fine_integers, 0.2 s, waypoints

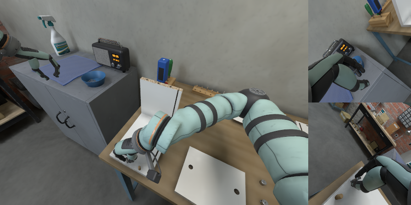R 350 8 41, 0 0 -100, 44 90 0, 1, tips 13 29 104, 14 49 105, 5 37 56. L 668 256 187, 0 0 -100, -66 75 0, 18, tips 13 -24 105, 20 -55 105, 6 -55 105. Base. Head -14 32. Camera 178 -21 442, 71 -21 -68, -24 -97 5
34967,802,4072,7033,30605,36,134,1259,2917,10421,1350,4906,10517,519,3716,5634,66813,25583,18711,-11022,29415,32,1780,1262,-2414,10464,1966,-5457,10537,553,-5452,10499,0,0,0,-2448,5629

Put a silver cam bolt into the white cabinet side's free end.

34972,804,4083,7032,30602,38,641,1264,2656,10418,1298,5206,10514,518,3714,5726,66824,25565,18711,-11022,29418,37,1772,1291,-2426,10408,1976,-5380,10488,551,-5470,10506,20,1,-5,-2448,5629
